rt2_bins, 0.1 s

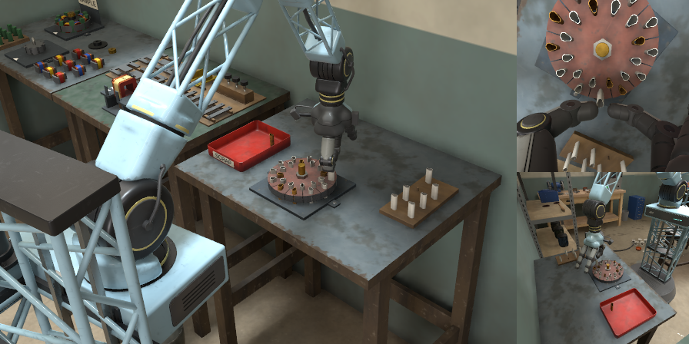R 745 2 906, 0 0 -100, 95 32 0, 12, tips 0 -19 158, 30 124 158, 0 17 160, -30 125 157. Camera -485 -715 1814, 66 52 -54, 58 -81 -7

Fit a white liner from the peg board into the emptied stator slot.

0 128 128 127 128 128 128 252 128 128 128 128 128 128 128 127 128 128 128 128
